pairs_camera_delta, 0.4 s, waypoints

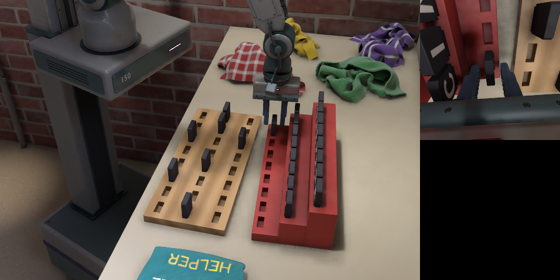R 166 -52 1297, 3 79 61, -98 -9 16, 30. Base. Camera 821, -3 -79 -61

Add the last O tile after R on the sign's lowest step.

position x=-48 y=-57 z=-10 rotation rx=+0.0 ry=+1.8 rz=+1.3 | base forward=+0 left=+0 turn_left=+0.0
